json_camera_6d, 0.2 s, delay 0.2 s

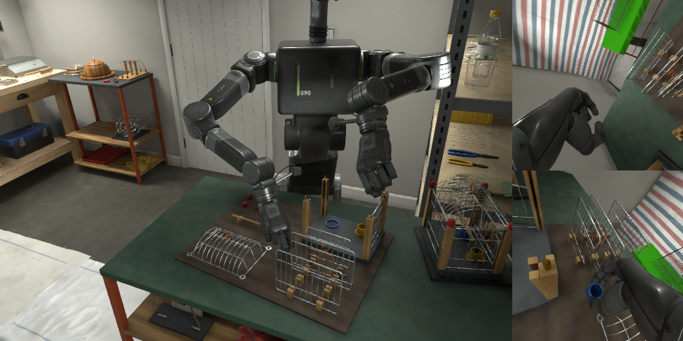R 84 205 1104, 20 78 59, 22 55 -81, 25, tips 15 26 124, 24 65 125, 6 66 125, -10 40 61, -21 39 54. L 288 48 861, 50 83 22, 53 -50 68, 5, tips 17 -33 106, 18 -61 108, 7 -44 74, -10 -41 66, -22 -39 60. Base. Camera 757, -4 -88 -47
{"right": {"position": [0.084, 0.205, 1.104], "rotation": [0.953, -0.295, 0.063, 0.223, 0.549, -0.806], "gripper": 0.025, "thumb": [0.015, 0.026, 0.124], "index": [0.024, 0.065, 0.125], "middle": [0.006, 0.066, 0.125], "ring": [-0.010, 0.040, 0.061], "little": [-0.021, 0.039, 0.054]}, "left": {"position": [0.288, 0.048, 0.861], "rotation": [-0.680, 0.226, 0.698, 0.532, -0.503, 0.681], "gripper": 0.005, "thumb": [0.017, -0.033, 0.106], "index": [0.018, -0.061, 0.108], "middle": [0.007, -0.044, 0.074], "ring": [-0.010, -0.041, 0.066], "little": [-0.022, -0.039, 0.060]}, "base": [0.000, 0.000, 0.000]}

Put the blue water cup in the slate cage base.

{"right": {"position": [0.081, 0.118, 1.059], "rotation": [0.953, -0.296, 0.063, 0.223, 0.549, -0.806], "gripper": 0.010, "thumb": [0.016, 0.040, 0.121], "index": [0.023, 0.057, 0.123], "middle": [0.006, 0.060, 0.123], "ring": [-0.010, 0.040, 0.058], "little": [-0.021, 0.040, 0.052]}, "left": {"position": [0.289, 0.048, 0.861], "rotation": [-0.679, 0.227, 0.698, 0.532, -0.503, 0.681], "gripper": 0.005, "thumb": [0.017, -0.033, 0.106], "index": [0.018, -0.061, 0.108], "middle": [0.007, -0.044, 0.074], "ring": [-0.010, -0.040, 0.065], "little": [-0.021, -0.039, 0.060]}, "base": [0.000, 0.000, 0.000]}
